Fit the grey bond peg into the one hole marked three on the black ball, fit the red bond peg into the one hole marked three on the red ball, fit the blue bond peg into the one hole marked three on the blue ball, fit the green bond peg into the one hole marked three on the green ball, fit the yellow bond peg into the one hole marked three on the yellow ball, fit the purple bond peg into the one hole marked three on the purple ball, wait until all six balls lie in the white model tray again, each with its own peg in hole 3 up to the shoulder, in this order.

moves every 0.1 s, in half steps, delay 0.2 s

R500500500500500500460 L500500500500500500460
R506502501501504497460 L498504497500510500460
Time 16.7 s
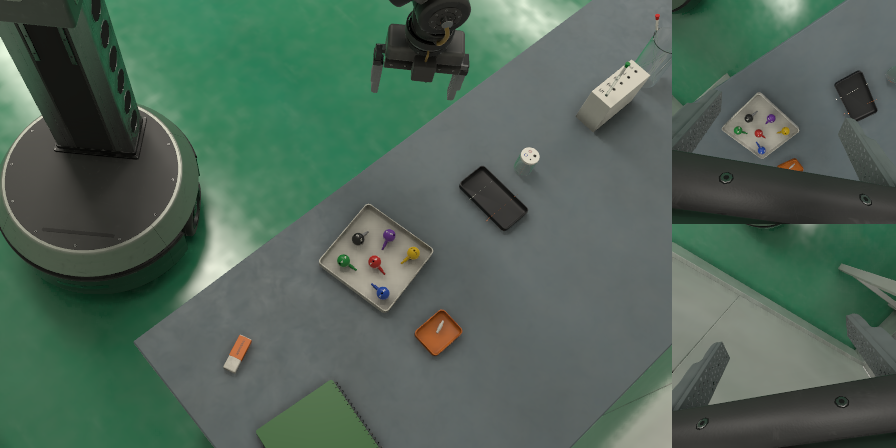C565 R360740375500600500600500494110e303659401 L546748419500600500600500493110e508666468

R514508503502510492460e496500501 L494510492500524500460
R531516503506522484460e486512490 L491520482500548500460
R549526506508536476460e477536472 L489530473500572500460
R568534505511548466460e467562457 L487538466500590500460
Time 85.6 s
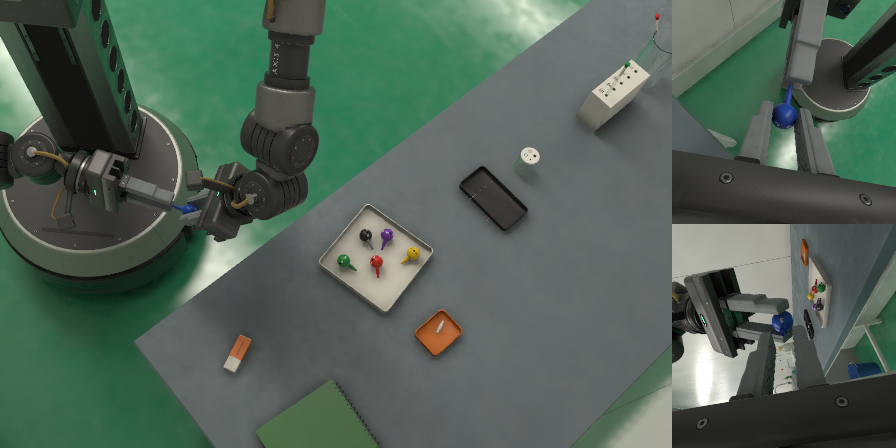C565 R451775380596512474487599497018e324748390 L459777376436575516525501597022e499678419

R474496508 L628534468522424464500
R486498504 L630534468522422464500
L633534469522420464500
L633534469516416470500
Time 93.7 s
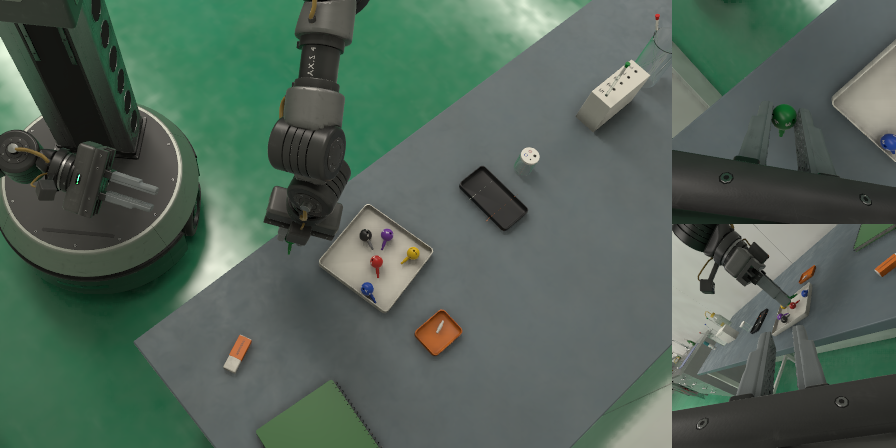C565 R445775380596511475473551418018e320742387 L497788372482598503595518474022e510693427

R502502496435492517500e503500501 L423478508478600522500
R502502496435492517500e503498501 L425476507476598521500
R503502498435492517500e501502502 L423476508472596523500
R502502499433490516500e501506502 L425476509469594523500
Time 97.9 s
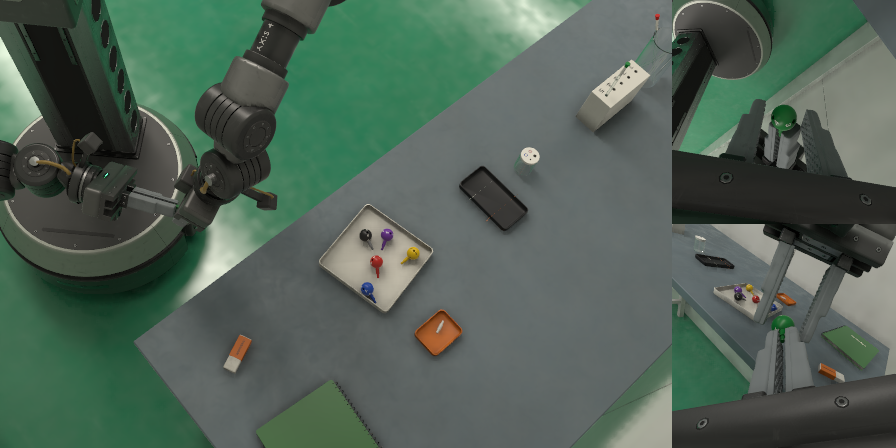C565 R453776377597509477486441420005e328745390 L456777377457590510466495406035e505683425

R499502503597508476500 L499498498506496508500
R501500504603510474500 L500500500505496511500
R501500504603510474500 L499500503506494513500
R501498504603510474500 L499500503507492514500
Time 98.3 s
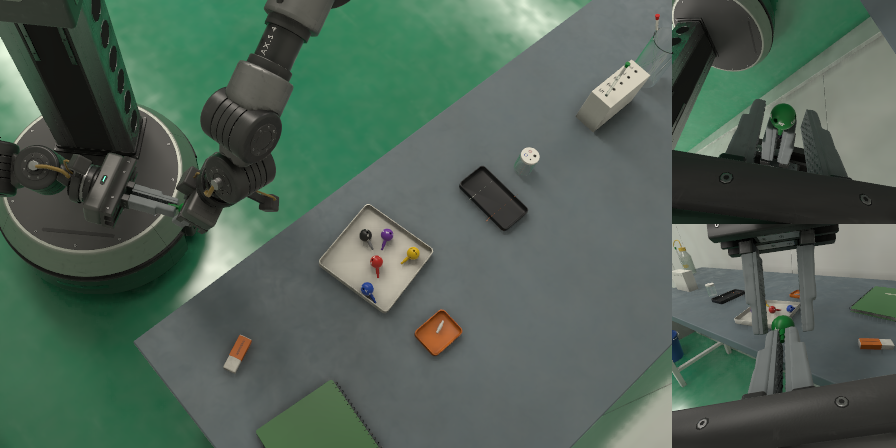C565 R453776378597509478478496403005e325754393 L456777377453587512469496405035e506684425

R501498504602510476500 L498498501507492514500
R499498503602510476500e500546529 L499498498507494514500
R500498500603510474500 L497498499509494513500
R501496502603508474500 L500500500507496510500
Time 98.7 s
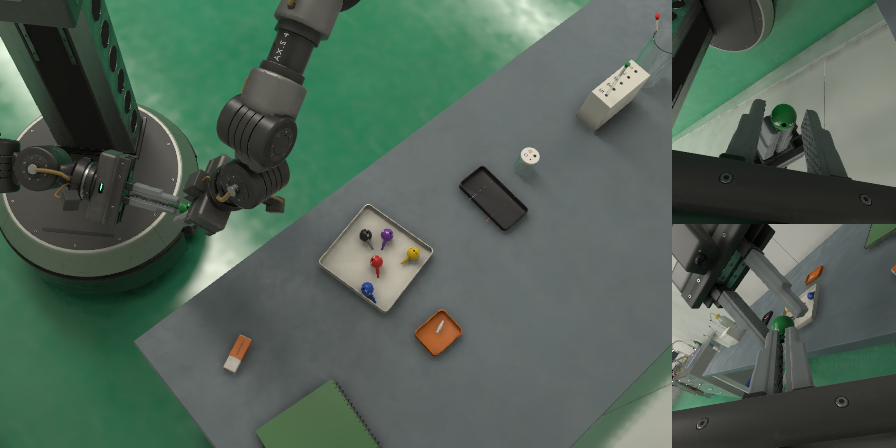C565 R454776379597509477477565428005e323766398 L456777377444582513474498404035e508688426

R501496502593508477500 L498500501504496507500
R499496503572506481500 L500500500502498506500
R498498501544504490500
R500500500521502496500
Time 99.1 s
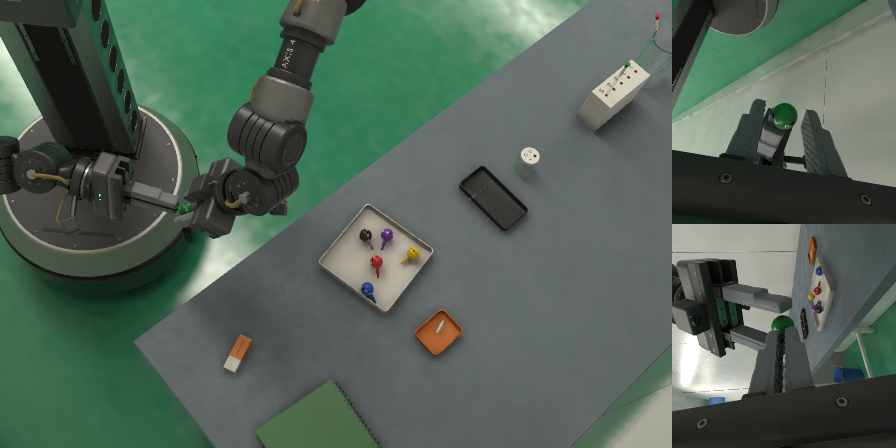C565 R454775379597508477489599491005e324776407 L456777377438577515477500403035e509691426

R500500500 L498500501
hold
hold
L498498501500498500465
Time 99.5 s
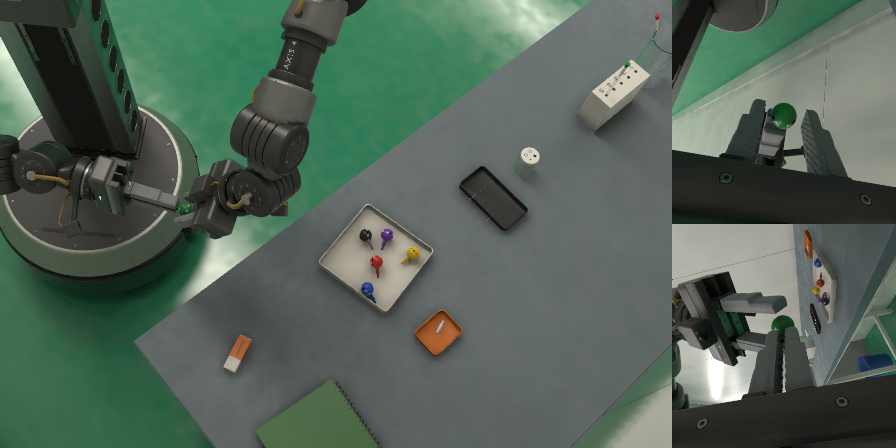C565 R454776379597509477491600501005e325777408 L456777377437576515477500403035e509691426

hold
L500500500500500500500
hold
R498498501
R492498503
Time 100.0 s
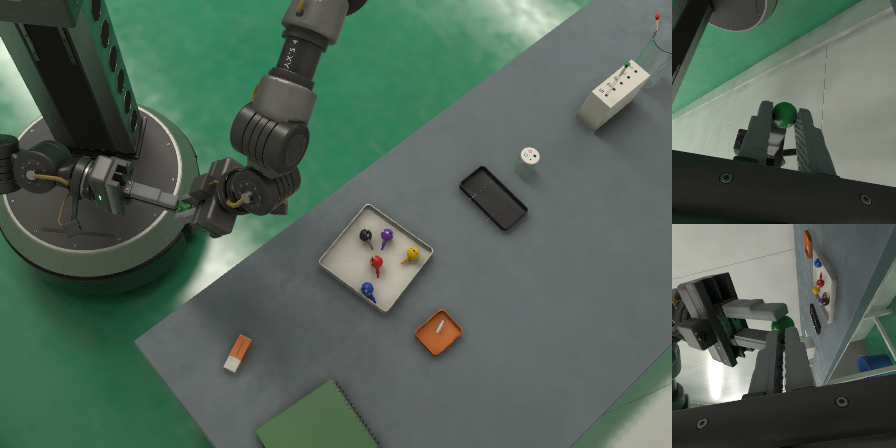C565 R454776379597509477491600501005e325777408 L456777377437576515477500403022e509691427

R484496506
R476496507
R469496508
R471496507
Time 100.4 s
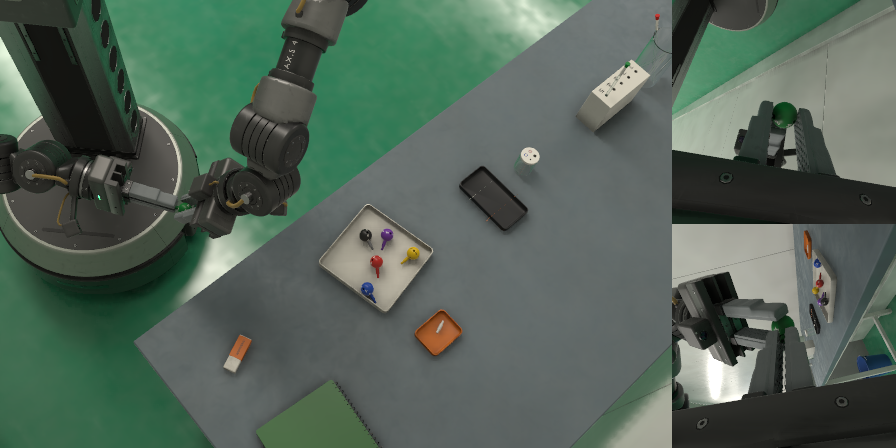C565 R453775379597509477491600501005e324778408 L456777377437576515477500403022e509691426

R479498504 L498500501498502501500
L500500500488516503500
R497498502 L500500500473534506500
L500498500455556511500
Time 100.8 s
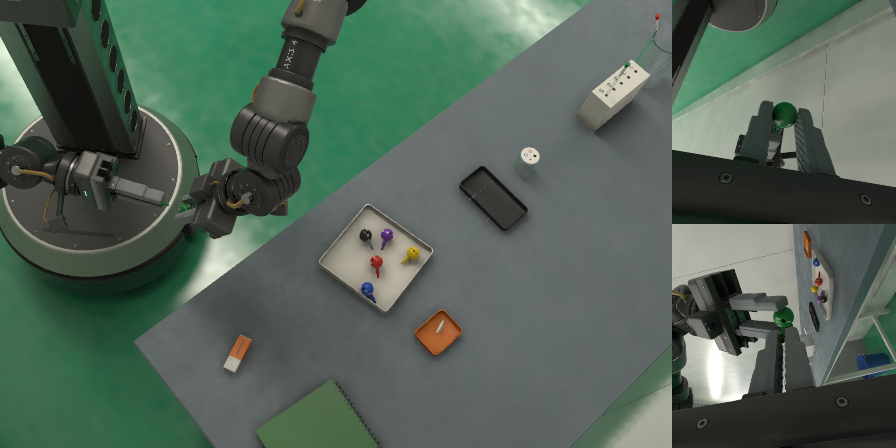C565 R447775380597509477491600501005e318779407 L456777377437576515477499403022e509691426

L498498501438574515500
L500500500432582517500
L500500500430584518500
L502500499430586518500
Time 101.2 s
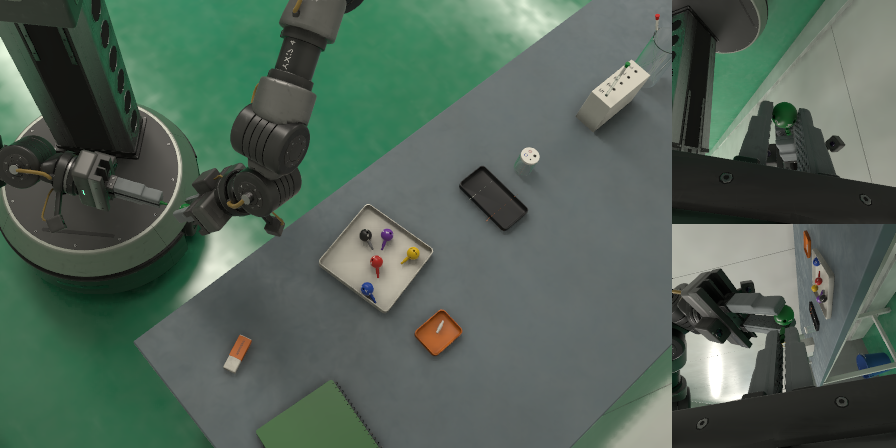C565 R447775381597509477491600501005e318780407 L456777377437576515446471421022e508689426

L500500500429586516500
L500500500429584516500
L500500500430584518500
R500500500 L500500500430586518500
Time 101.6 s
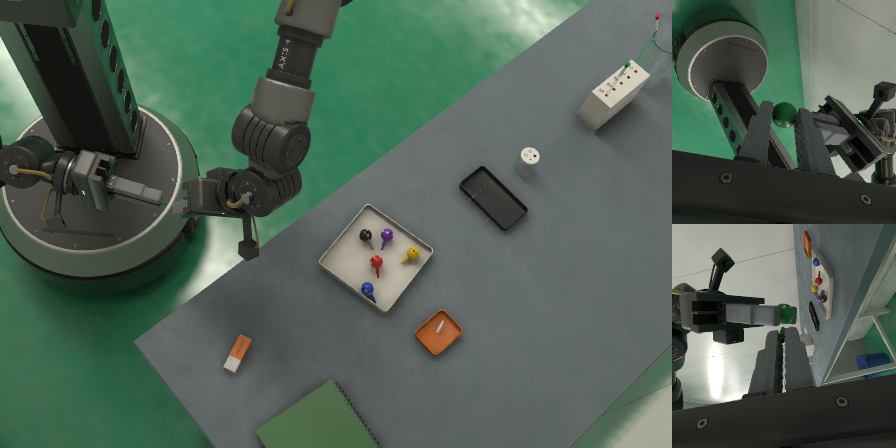C565 R447775381597509477491600501005e318780407 L456777377437576515422439487022e506685424

R502500499 L500500500430586518500
R506500498 L500500500430586518500
R506500498 L500500500430584518500
R507500500 L500500500430584518500
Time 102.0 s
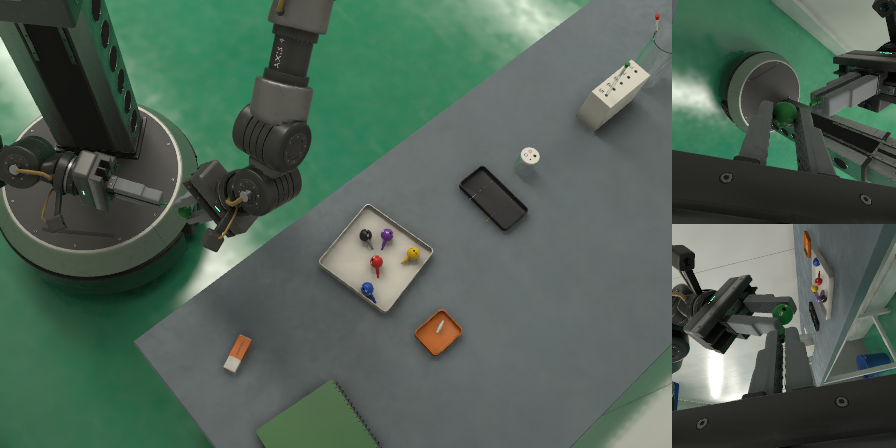C565 R447775381597509477491600501005e318779407 L456777377437576515445443560022e503681422

R506500498 L501500502432582517500
R506500498 L500500500444568513500
L500500500459550511500
L500500500478526507500
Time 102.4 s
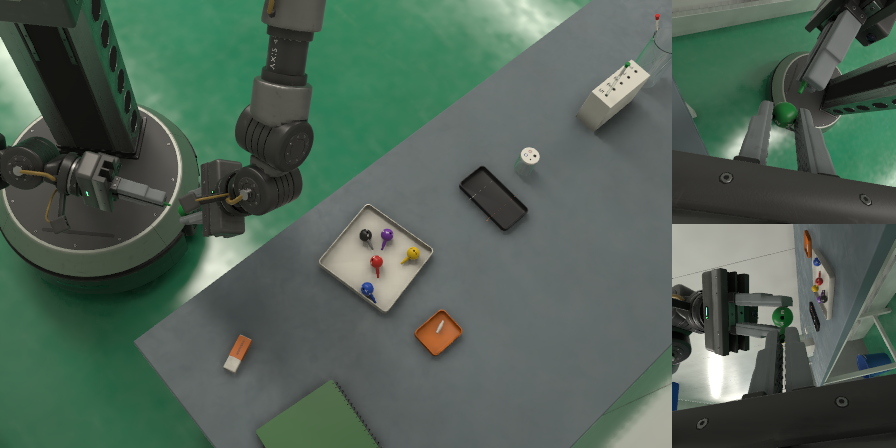C565 R449775380597509477491600501005e320779407 L456777377437576515499480598022e499677420

R500500500 L500500500492510503500
hold
hold
hold
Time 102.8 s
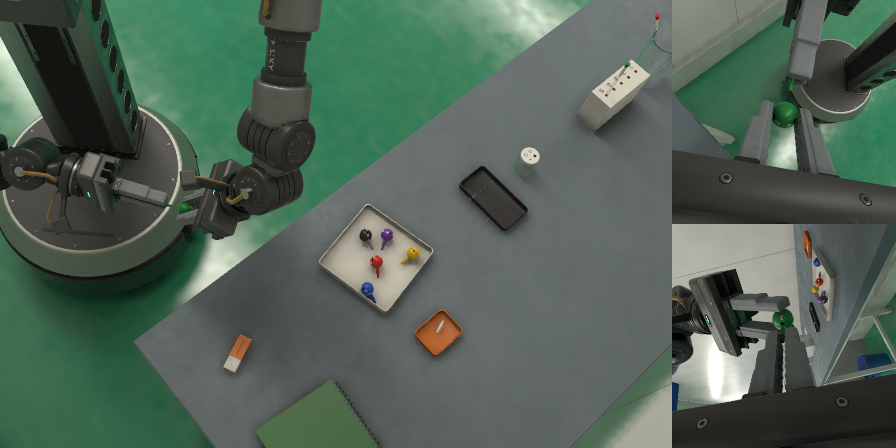C565 R449775380597509477491600501005e320779407 L457777377437576515522499598022e498676419

R502500499
R506500498
R511500498
R512500497
R512500497
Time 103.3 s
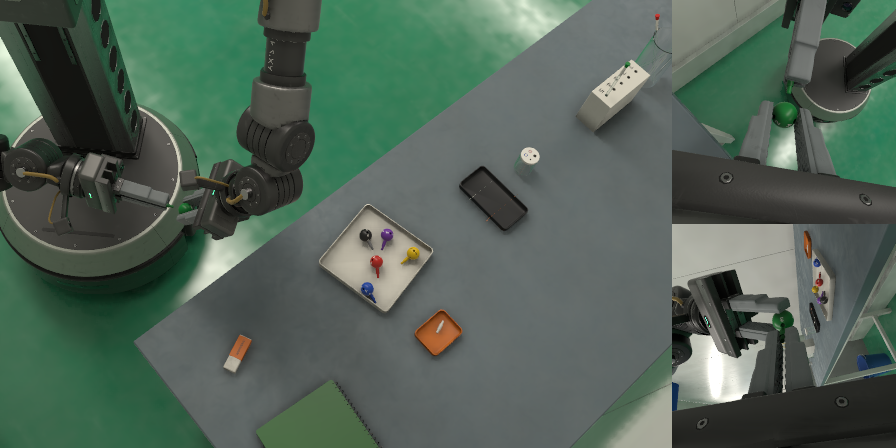C565 R450775380597509477491600501005e321778407 L457777377437576515522499598022e498676419

R511500498
R509500499
R509500499
hold
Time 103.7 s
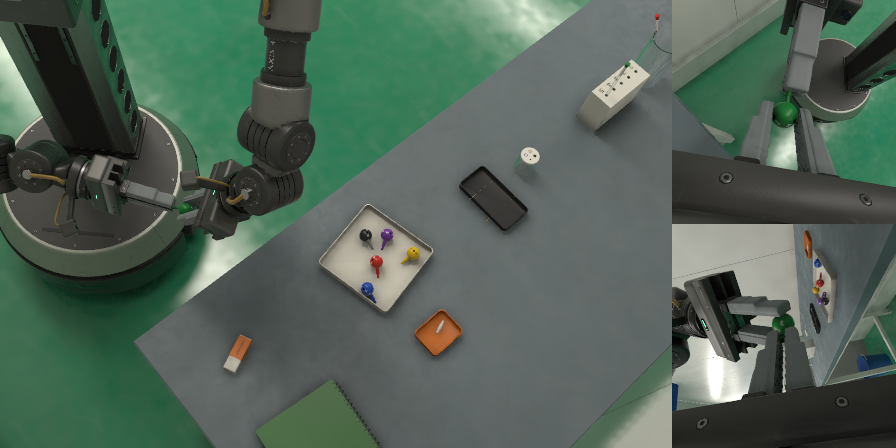C565 R453775379597509477491600501005e323778408 L457777377437576515522499598022e498676419

R504500499
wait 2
R509500499
R513500498
R517500496
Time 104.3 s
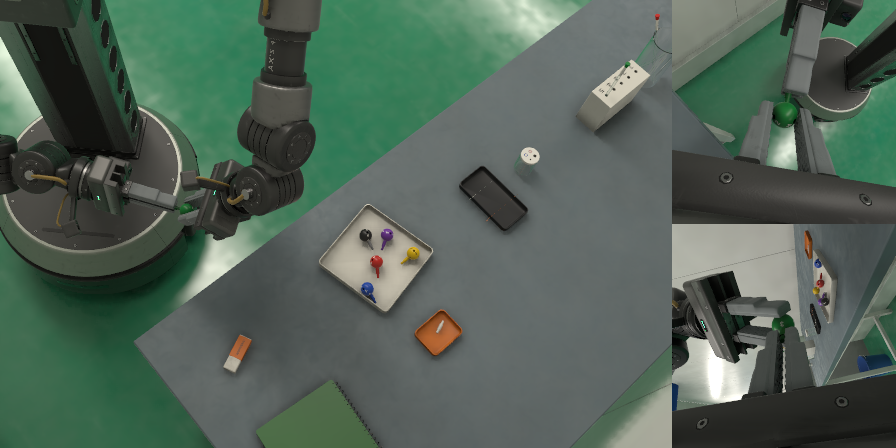C565 R453775379597509477491600501005e324778408 L457777377437576515522499598022e498676419

R517502496
hold
R510500501
hold
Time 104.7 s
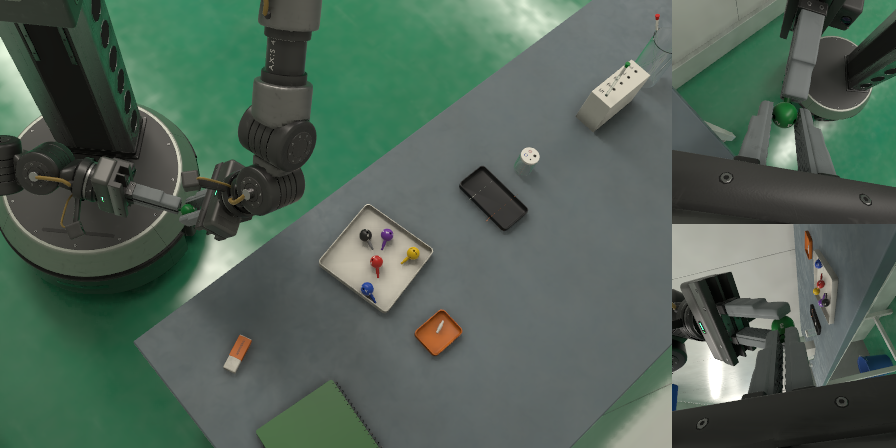C565 R455775378597509477491600501005e326777408 L458777377438577514521499598022e498676419

hold
R503500501
R497500502
R492500503
R491500504
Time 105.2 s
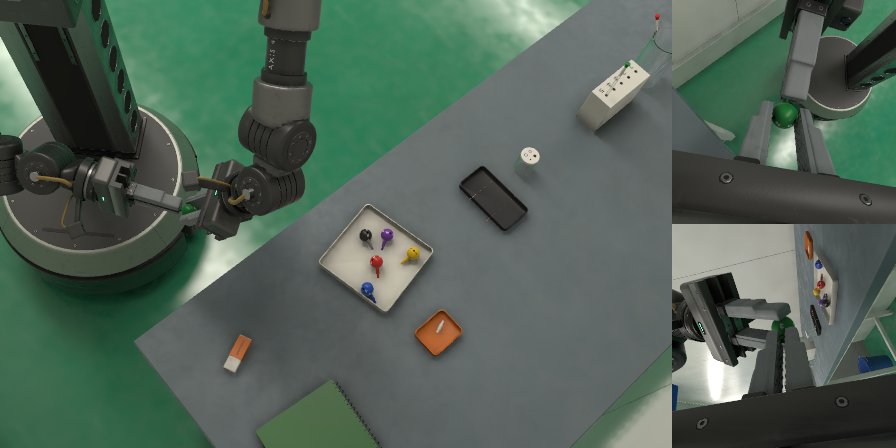C565 R455775378597509477491600501005e326777408 L458777377438577515522499598022e498676419

hold
hold
hold
R498500501500500500515
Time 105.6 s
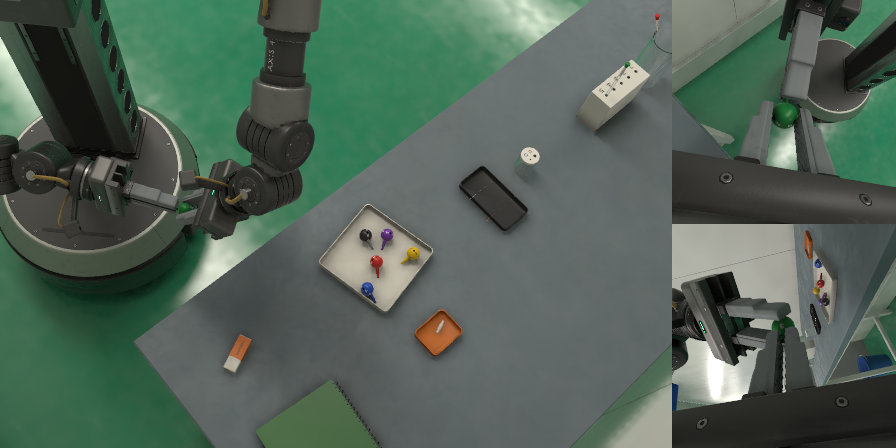C565 R454775379597509477491600501005e325777408 L456777377437576515522499598022e498676419

R498500501500500500513
hold
hold
R494498502 L506500498
R485498503 L519502497
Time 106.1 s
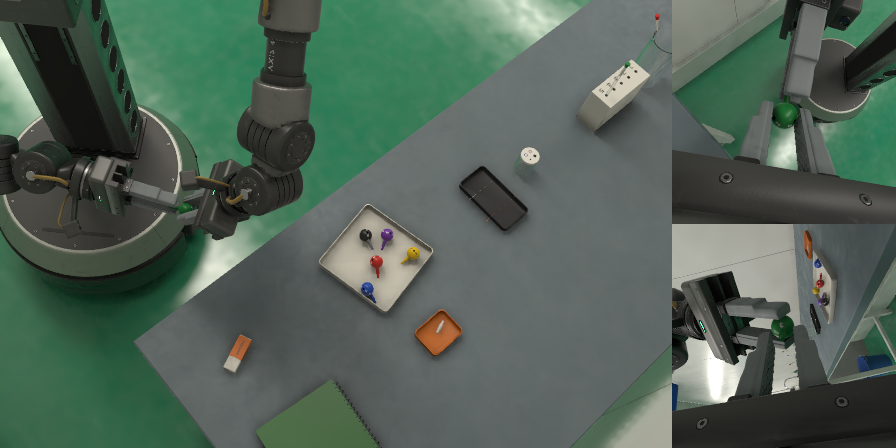C565 R454776379597509477491600501018e324778408 L457777377437576515522499598022e498676419

R473498506 L540508492509482492500
R461496509 L560516489522454478500
R457496512 L574522489531430467500
R465496509 L577524492537420461500
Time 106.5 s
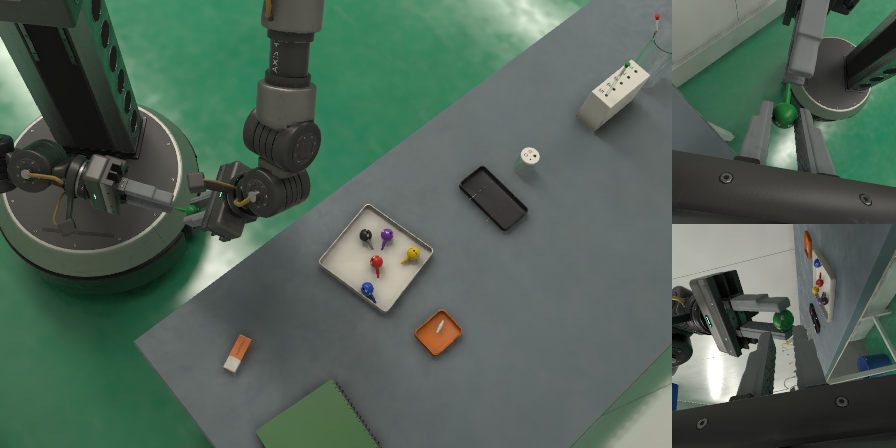C565 R451775379597509477491600501018e322778408 L461778376438577514518497598022e499677419

R480496506 L575526493535416460500
R491498501 L574526492534414461500
L575526491529410464500
L577526492521406467500
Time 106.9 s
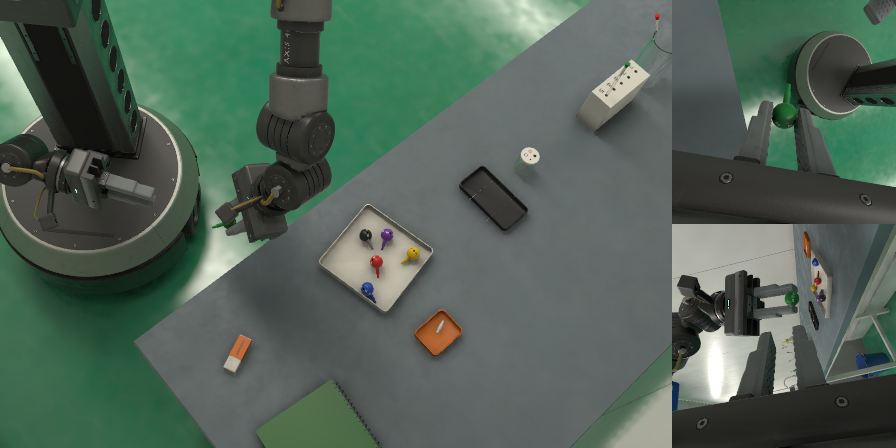C565 R444775381597509477491600501018e315780407 L476783375453588505463476590022e500676422

L577524492515404468500
L577524492513404469500
L577522492508404473500
L577524492504402473500
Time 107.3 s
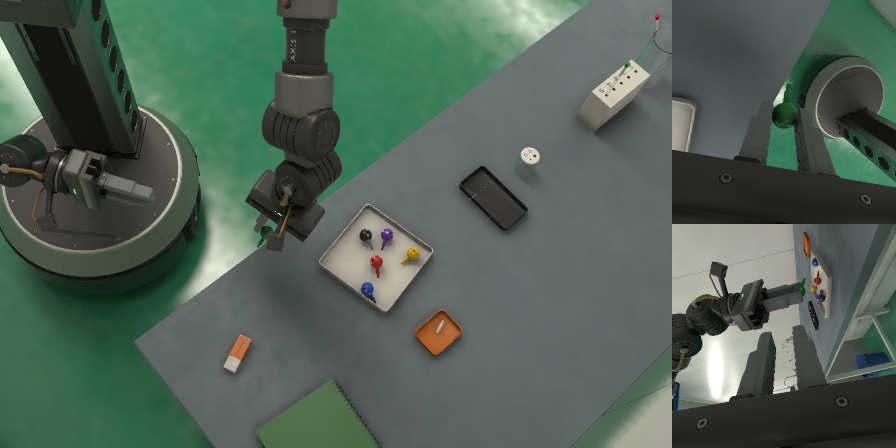C565 R444775381597509477491600501018e315781407 L491788373474597496412478543022e502677425

R500500500 L575522491496402476500
L577522492488400479500
L577522492484402479500
L573524494484406479500
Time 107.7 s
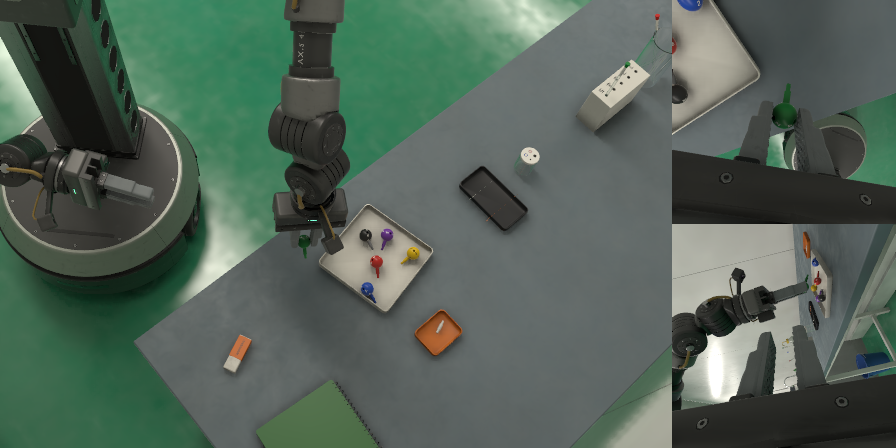C565 R444775381597509477491600501018e315780407 L509793371500599489405496468022e506683427

L559534494486422483500
L536552496489450488500
L516556499496476493500
L506546501
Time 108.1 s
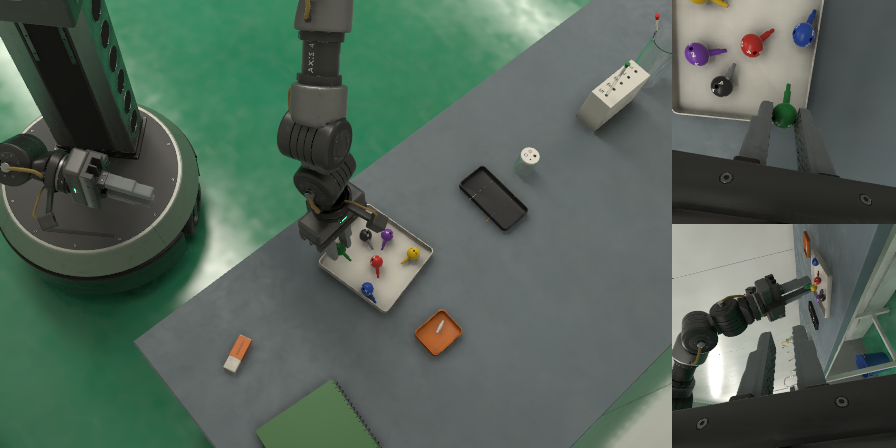C565 R444775381597509477491600501018e315781407 L522800370520597485440500420022e508690425

L501528502
L498516501498500501500
hold
hold
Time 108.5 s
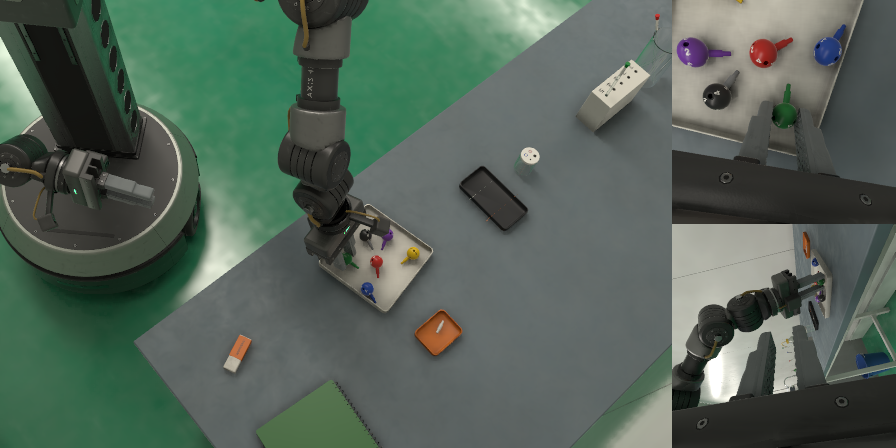C565 R444775381597509477491600501018e315781407 L524808370523596485445500416022e508694422

hold
L500504500500500500515
L500502500500500500508
hold
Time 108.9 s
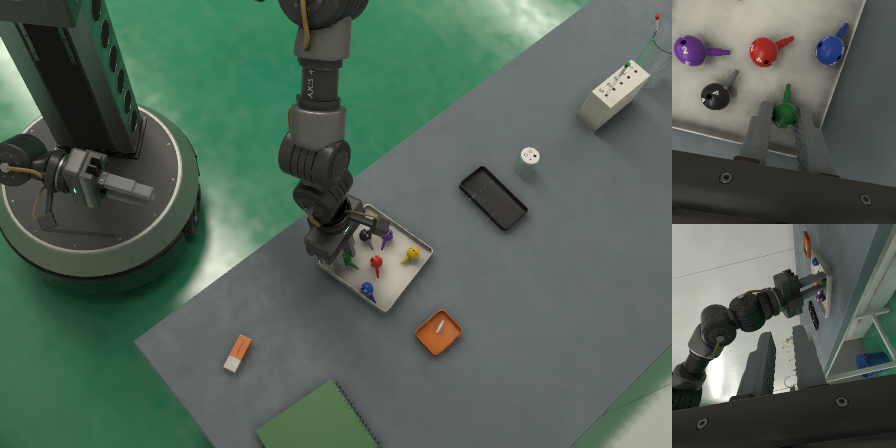C565 R444775381597509477491600501018e315781407 L524808370523596485445500416022e508694422

hold
hold
L497488502
L497476502
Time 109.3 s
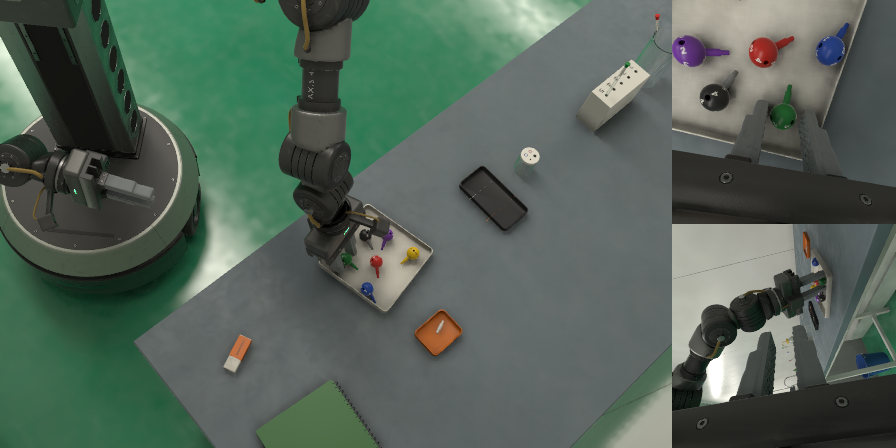C565 R444775381597509477491600501018e315781407 L524809370523596485445500416030e508695422

L501458504498492501500
L512446507494478506500
L538458511486450512500
L563478516481424518500
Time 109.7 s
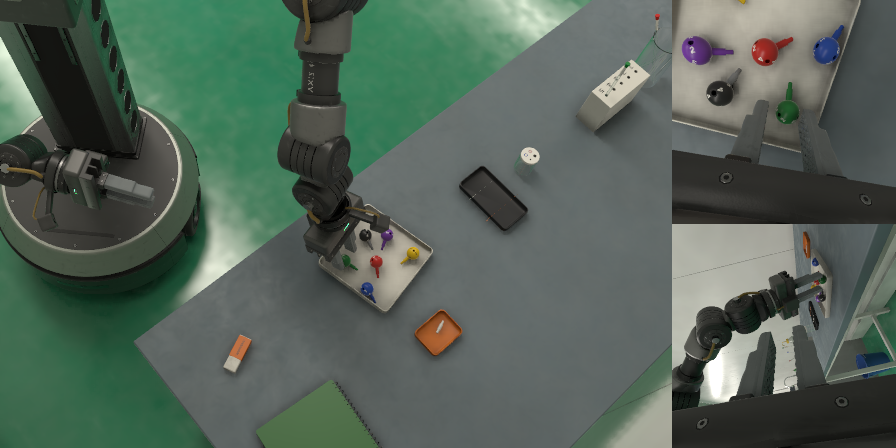C565 R444775381597509477491600501018e315781407 L524804370523596485447499415030e508692424

L580496519476408521500
L582498515474406522500
L581498513476406521500
L574494513477410520500
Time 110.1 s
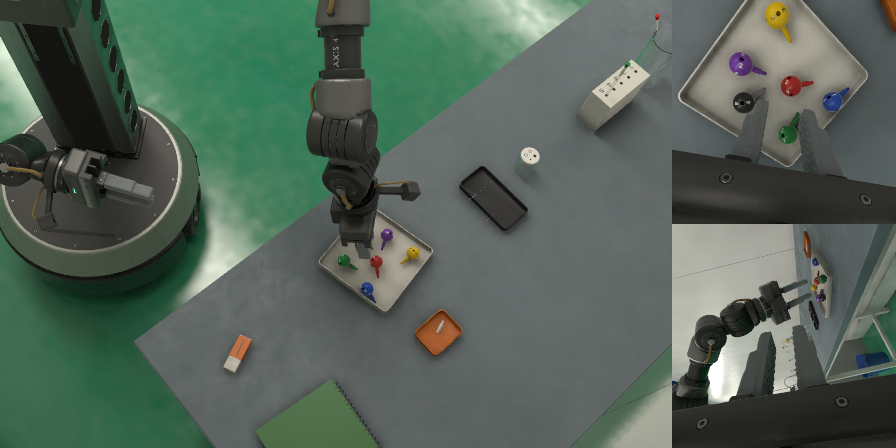C565 R444775381597509477491600501018e315781407 L537798374519596481500481402030e516697439

L558496512482430517500
L539498508488454511500
L521500503493476504500
hold
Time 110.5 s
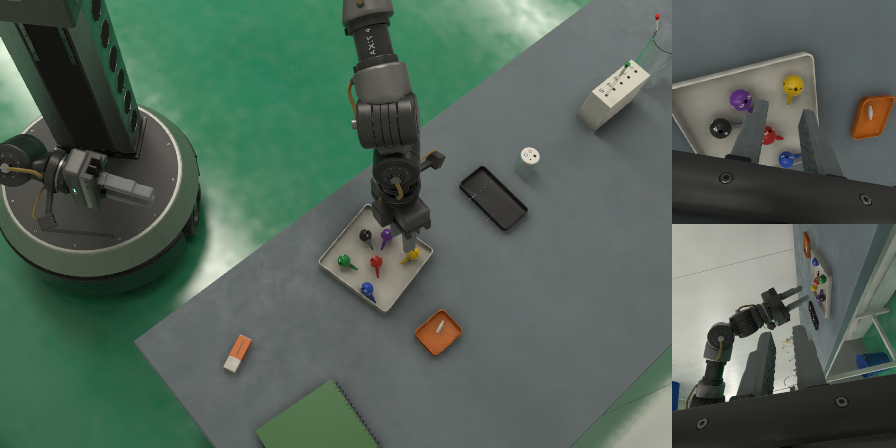C565 R444775381597509477491600501018e315780407 L550798376518596478555472421030e519704444

hold
hold
hold
L502514496500502500497
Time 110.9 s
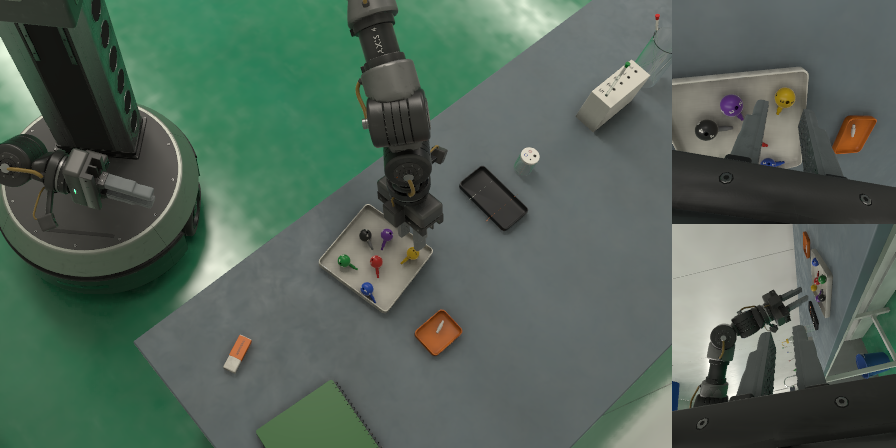C565 R444775381597509477491600501018e315781407 L552798376518596477561471426030e519705445

L506530491500504500500
L507540488
L507538488
L506532491
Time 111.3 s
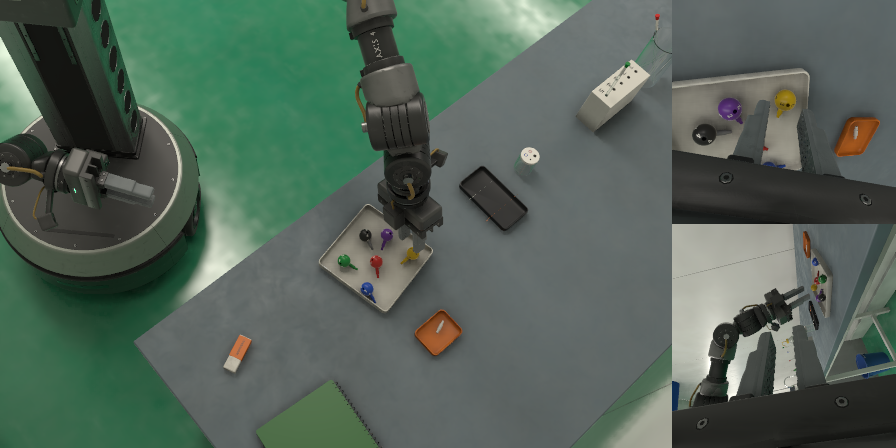C565 R444775381597509477491600501018e315781407 L553801376518596477559471425027e518705442

L504522495
L501510497
hold
hold
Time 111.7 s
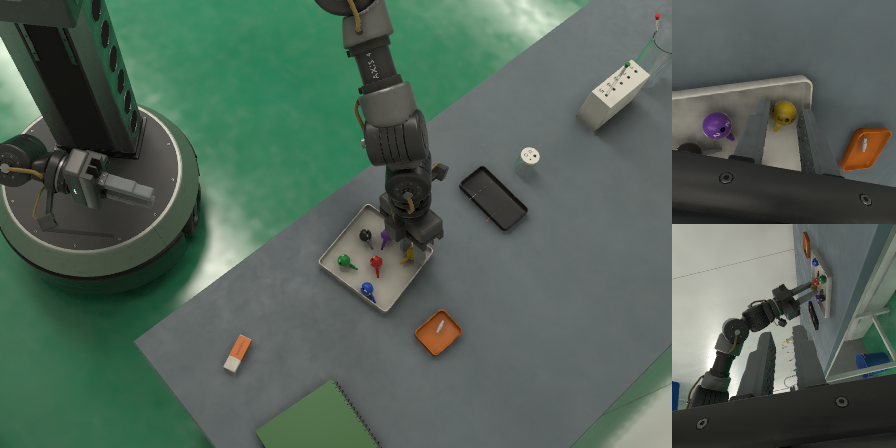C565 R444775381597509477491600501018e315781407 L554808374518596477559471425027e517707437

hold
hold
L500500500500500500473
hold
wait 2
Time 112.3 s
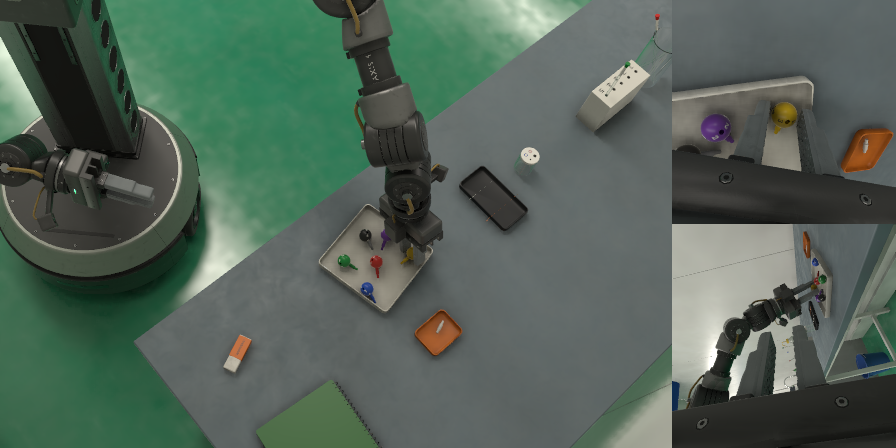C565 R444775381597509477491600501018e315781407 L554808373518596477559471425023e517707437

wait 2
L500492500
L500478500
R500500500502500499500 L491456501500502500500
L479432502502506503500
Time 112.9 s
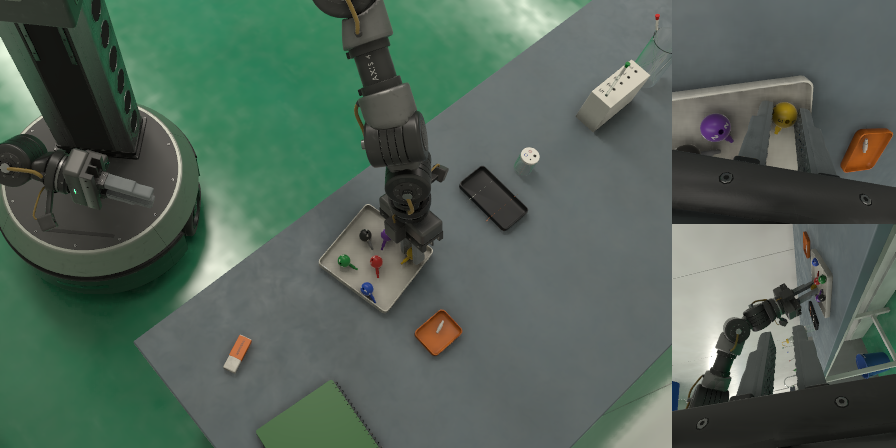C565 R444775381597509477491600501018e315781407 L554807373518596477559471425022e517707437

R501498502504500499500 L448428501504514509500
R503498501507502500500 L407444502507524514500
R502500499509502499500 L375464504511534519500
R503500498511502498500 L364472504510538522500
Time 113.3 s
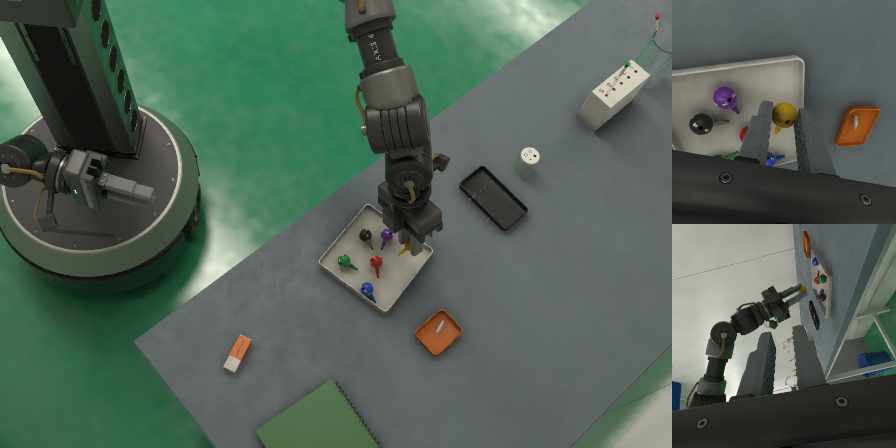C565 R444775381597509477491600502018e315781407 L549796373514596477556473422022e518702442

R504500499512502497500 L361474504511538524500
R506498501512502497500 L362474506511536524500
R504500499513502498500 L360472507511536524500
R503500498513502498500 L362472506509538525500
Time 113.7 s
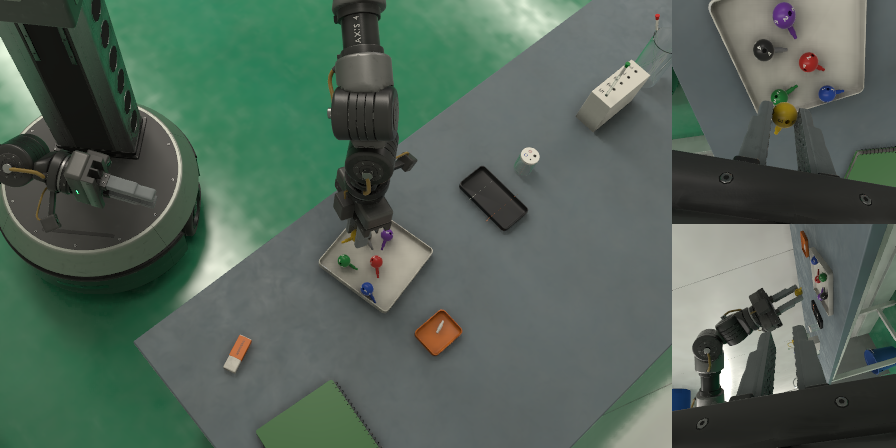C565 R445775381597509477493599510018e316781408 L524790374496598481539484409022e517698443

R504500499515502497500 L362472506509538525500
R504500499512502497500 L360472507511538524500
R504498499511500498500 L363472507511536524500
R504498499509500499500 L360472507511538524500
